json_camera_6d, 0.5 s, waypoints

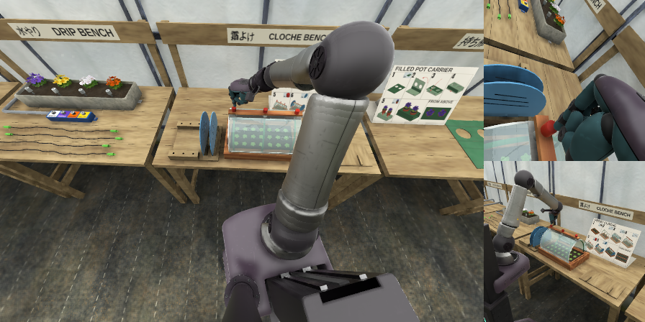R -29 -245 754, -18 40 90, -82 -56 9, 0, tips 21 44 80, 18 45 124, 6 44 74, -10 40 67, -22 38 60. Base. Camera 787, 0 -51 -86
{"arm": {"position": [-0.029, -0.245, 0.754], "rotation": [-0.538, 0.725, -0.431, -0.824, -0.560, 0.087], "gripper": 0.000, "thumb": [0.021, 0.044, 0.080], "index": [0.018, 0.045, 0.124], "middle": [0.006, 0.044, 0.074], "ring": [-0.010, 0.040, 0.067], "little": [-0.022, 0.038, 0.060]}, "base": [0.000, 0.000, 0.000]}

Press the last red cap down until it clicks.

{"arm": {"position": [-0.028, -0.234, 0.771], "rotation": [-0.538, 0.725, -0.431, -0.824, -0.560, 0.088], "gripper": 0.000, "thumb": [0.022, 0.045, 0.081], "index": [0.017, 0.047, 0.125], "middle": [0.006, 0.044, 0.074], "ring": [-0.010, 0.040, 0.066], "little": [-0.023, 0.039, 0.061]}, "base": [0.000, 0.000, 0.000]}
